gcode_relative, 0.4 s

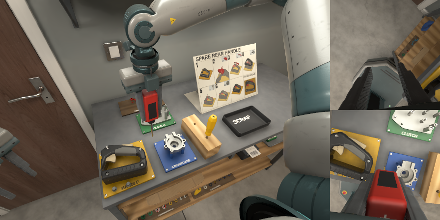R 467 -130 240, -1 0 -100, 5 -100 0, 42. L 435 265 164, 0 0 -100, 73 -69 0, 51. Base. Head -24 44. Camera 130 -31 596, 65 -29 -70, -41 -91 0

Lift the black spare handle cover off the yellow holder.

T1 G91 G1 X8.9 Y-103.8 Z-2.0 A0.0 B0.2 C0.0 S31.8
T2 G91 G1 X-5.6 Y-60.4 Z-0.7 A-0.2 B0.0 C-33.4 S50.6
